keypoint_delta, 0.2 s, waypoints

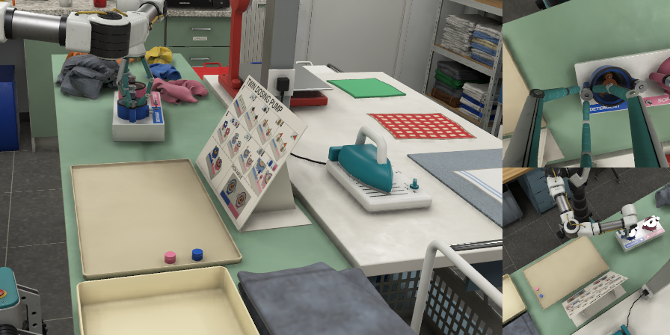R -327 624 1871, 0 100 0, 48 0 88, 30, tips 0 -21 200, 19 11 199, -19 11 200. Base. Camera 752, 3 40 92, 100 -7 0

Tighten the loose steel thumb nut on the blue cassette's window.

R500500500510500520489500481t500508500i495497500m504498500
